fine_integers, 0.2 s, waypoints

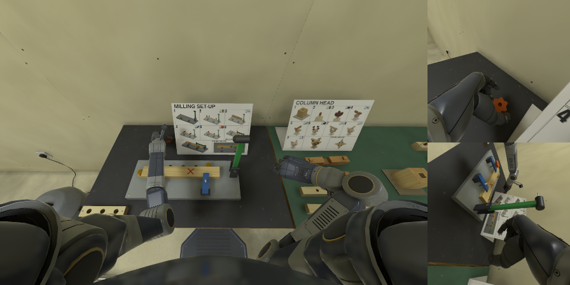R 343 -272 202, 56 -15 -82, 26 96 0, 36, tips 15 11 124, 15 82 126, 6 43 74, -10 40 66, -21 39 59. L 640 285 27, 60 -31 -74, -46 -89 0, 41, tips 15 -8 125, 15 -85 126, 6 -44 74, -10 -40 66, -21 -38 59. Base. Head 0 54. Camera 106 0 715, 58 0 -81, 0 -100 0
34307,-27151,20159,3376,25088,-1052,3625,1538,1143,12433,1489,8214,12583,638,4322,7403,-1014,4009,6628,-2107,3887,5932,64034,28549,2695,26988,-6546,10533,4114,1516,-838,12492,1495,-8540,12563,603,-4364,7417,-981,-4028,6603,-2121,-3844,5911,0,0,0,-6,9500

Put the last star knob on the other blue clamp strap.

34297,-27148,20162,3374,25087,-1052,3575,1578,1131,12432,1534,8215,12583,639,4323,7413,-1020,4017,6628,-2077,3919,5929,63933,28670,2505,27055,-6434,10606,4094,1583,-831,12485,1499,-8530,12564,604,-4364,7426,-988,-4024,6589,-2073,-3854,5896,21,11,-4,-10,9499
